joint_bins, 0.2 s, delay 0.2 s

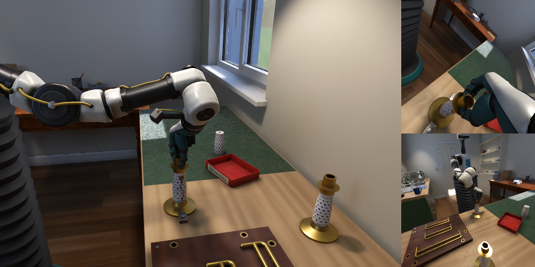R joints 54 26 49 54 -108 -90, 547 -365 164, 0 1 -100, 10 100 1, 22, tips 14 28 124, 23 65 125, 6 64 125, -10 43 56, -22 42 51. Torso joints 413. Base. Camera 243 -1007 526, 47 80 -37, 87 -49 2

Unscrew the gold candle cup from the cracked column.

97 138 177 139 154 193 70 127 121 129 128 133 129 128 132 129 128 128 128 128 128 128 128 128 128 128
